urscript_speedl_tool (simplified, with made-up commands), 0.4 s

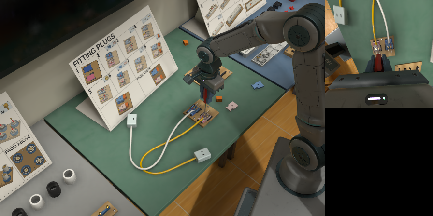R 132 1058 952, 0 100 0, -65 0 76, 20. Base. Camera 1932, -2 76 65, 100 2 0

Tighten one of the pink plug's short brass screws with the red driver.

speedl(in_tool([0.002, -0.004, 0.005, -0.01, -0.01, 0.13]), a=5)
rq_move(221)
set_base([0.000, 0.000, 0.000])
